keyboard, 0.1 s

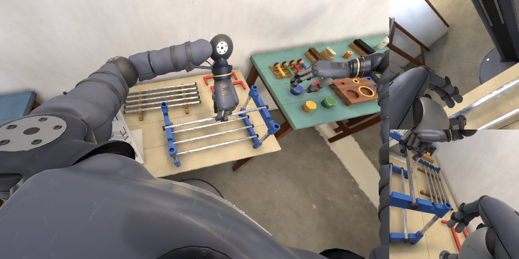R 410 419 396, -33 94 10, -89 -34 29, 36, tips 15 21 124, 24 72 126, 6 72 125, -10 40 66, -21 39 60. L 89 458 299, 0 100 0, -26 0 97, 18, tips 15 -30 124, 23 -63 125, 6 -63 125, -10 -41 66, -22 -40 59. Base. Head 25 63. Camera 684, 0 89 45, 100 0 0

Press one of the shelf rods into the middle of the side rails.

R> x1 L> x2 thumb 1 -2 0 index 0 2 0 middle 0 2 0
